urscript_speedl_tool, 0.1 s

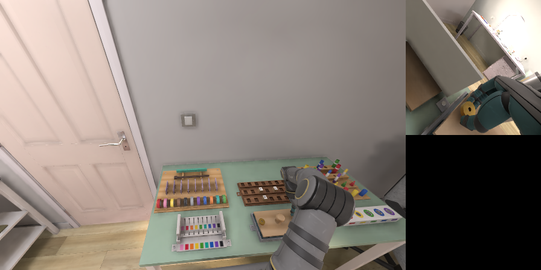R 432 661 324, 0 100 0, 24 0 -97, 20, tips 10 21 104, 18 54 105, 4 53 105. Base. Camera 724, 0 53 85, 100 0 0

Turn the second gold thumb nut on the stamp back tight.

speedl(in_tool([0.006, -0.003, 0.001, 0.05, 0.00, 0.36]), a=5)
rq_move(239)
set_thumb([0.000, 0.000, 0.000])
set_index([0.000, 0.000, 0.000])
set_middle([0.000, 0.000, 0.000])
set_base([0.000, 0.000, 0.00])
